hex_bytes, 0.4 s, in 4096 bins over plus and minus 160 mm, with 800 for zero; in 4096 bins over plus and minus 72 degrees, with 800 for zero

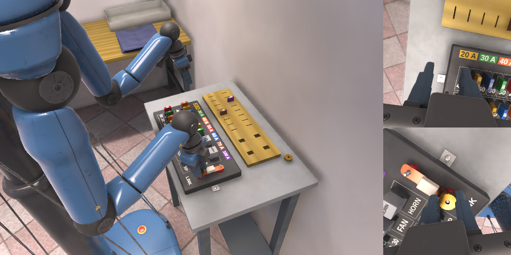R -24 736 571, 14 99 4, -45 10 -89, 27. L -67 659 1002, 20 98 7, 34 0 -94, 40. Base. Camera 806, -5 69 73, 100 7 0

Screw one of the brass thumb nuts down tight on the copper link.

8178057F87FD8038D3D22800800800800800800926800800800
